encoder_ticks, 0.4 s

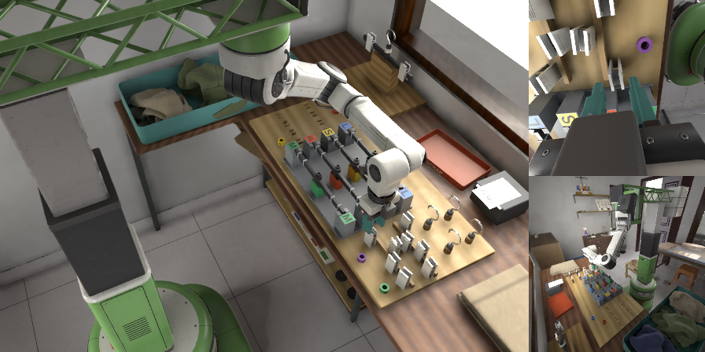R joints -34 56 108 118 -52 -92 -3, 574 -190 105, 0 0 -100, -100 -9 0, 34. Torso joints 557. Base. Camera -27 -802 1223, 28 60 -75, 90 -44 -2
1658,2685,3276,3387,1455,1001,2009,34,557,0,0,2048

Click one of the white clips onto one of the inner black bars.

1653,2677,3293,3365,1468,1021,2022,28,557,0,0,2048
